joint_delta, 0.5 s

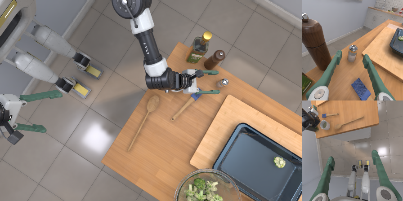R joints 159 40 -87 142 -71 20 -158, 411 -140 314, 32 27 -91, 5 -96 -27, 124. L joints 119 6 -131 57 -59 -42 3, 866 315 76, 74 52 -43, 58 -82 -1, 71. Torso joints 464. Camera 706 25 1019, -4 7 -100, 84 54 0

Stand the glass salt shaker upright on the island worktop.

R501500501499500501500500 L439516554380614496334500
